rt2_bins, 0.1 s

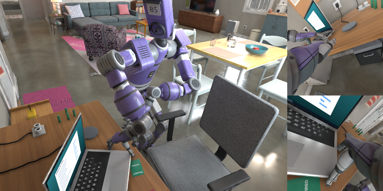R 345 -503 764, -1 -1 -100, -88 -48 1, 96, tips 11 -19 120, 15 104 124, 4 107 125, -13 107 121. L 236 -311 755, -1 -17 -99, -16 97 -17, 30, tips 55 -104 75, 27 -143 97, 4 -153 102, -18 -145 97. Camera 865 -850 1472, -62 59 -52, 68 74 3

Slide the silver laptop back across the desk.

0 126 121 128 127 127 134 5 129 129 128 129 128 128 128 128 128 128 128 128 128 128 128 128 128 128 176 128 128 128 128 128 128 128 128 128 128 128 128
